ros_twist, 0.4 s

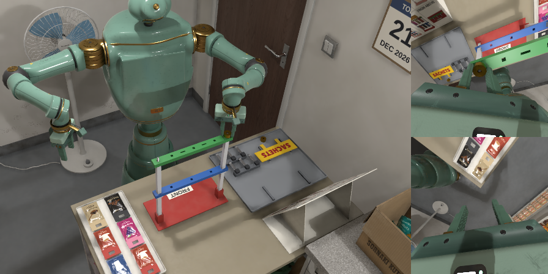R 398 -411 352, 1 0 -100, 87 -49 0, 55. L 520 175 404, 1 0 -100, -41 -91 0, 29. Base. Camera 1577 -382 1543, -65 29 -70, 34 94 7

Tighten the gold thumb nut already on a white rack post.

right_twist: {linear: {x: 0.000, y: 0.000, z: 0.000}, angular: {x: 0.00, y: 0.00, z: 0.00}}
right_gripper: {position: 0.055}
left_twist: {linear: {x: 0.000, y: 0.000, z: 0.000}, angular: {x: 0.00, y: 0.01, z: -2.07}}
left_gripper: {position: 0.024}
cmd_vel: {linear: {x: 0.000, y: 0.000}, angular: {z: 0.000}}
